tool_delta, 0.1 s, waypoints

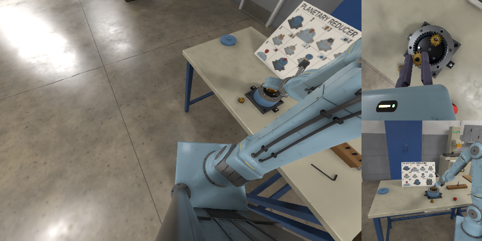R 450 443 393, 20 74 65, 95 1 -31, 19. Camera 1428, 0 90 43, 100 0 0

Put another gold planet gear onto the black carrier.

R498500503501500499481
